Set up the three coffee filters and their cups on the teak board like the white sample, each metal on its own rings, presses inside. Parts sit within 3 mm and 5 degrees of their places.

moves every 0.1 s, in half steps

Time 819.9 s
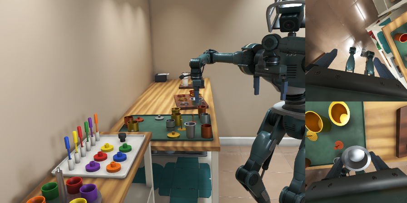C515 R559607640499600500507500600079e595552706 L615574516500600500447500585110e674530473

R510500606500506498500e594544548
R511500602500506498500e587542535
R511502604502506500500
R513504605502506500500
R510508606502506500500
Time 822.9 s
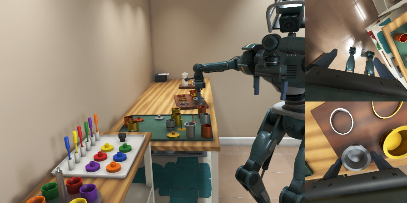C515 R573624700500600499516501599089e646568716 L615574516500600500447500585110e674530473

hold
hold
hold
R500482500e498504500
R499464494e494498501
R495464464500498500500e485496503
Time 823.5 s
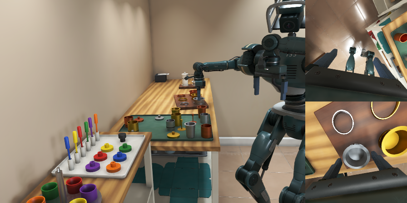C515 R573620700500600500516500599089e646568716 L615574516500600500447500585110e674530473

R492474433500496500500e473494504
R491482408500494500500e456496503
R489490398500494500479e442496502
R488494393500492500500e430490502
R488496393498492500500e421486498
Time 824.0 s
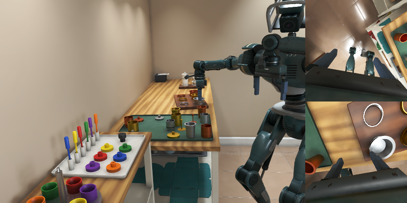C515 R571616679500600500511500599080e633566717 L615574516500600500447500585110e674530473

R488496391498492500500e410480491
R488496391500492500500e401474485
R490496394500492500500
R490498394498492500500
R488498393498492500500
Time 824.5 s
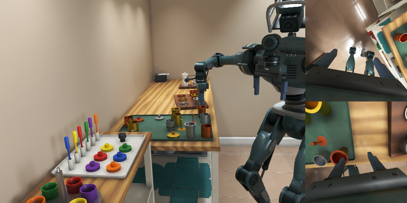C515 R568615647500600501503499600068e605557711 L615574516500600500447500585110e674530473

R488498391498492500500
R488496393498492500500
R488496393498492500500
R488496391498492500500e413454408
R488498391498490500500
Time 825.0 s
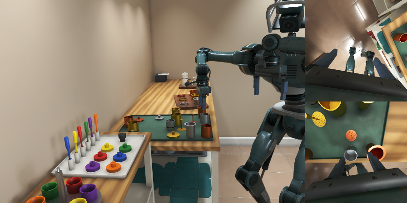C515 R565614617500600500495500600068e578545690 L615574516500600500447500585110e674530473

R488496393500492500500
R490496392500492500500
R488496393498492502500
R488496393498492502500
R490498394498492500500e474490392
